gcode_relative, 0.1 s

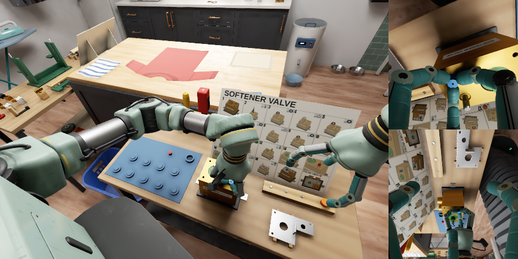R 515 -177 243, -8 27 -96, -97 20 14, 110, tips 0 -63 147, 55 31 147, -55 31 147. L 436 0 109, 0 0 -100, -46 89 0, 11, tips 0 13 132, 12 -7 132, -12 -7 132. Base. Camera 178 -125 651, 49 49 -72, 64 -76 -8

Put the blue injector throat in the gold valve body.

T1 G91 G1 X0.0 Y0.0 Z0.0 A0.0 B0.0 C0.0 S109.7
T2 G91 G1 X0.0 Y0.0 Z0.0 A0.0 B0.0 C0.0 S16.0
T2 M100 (thumb) 0.0 1.4 -0.2
T2 M100 (index) 1.4 -0.9 -0.2
T2 M100 (middle) -1.3 -0.8 -0.2
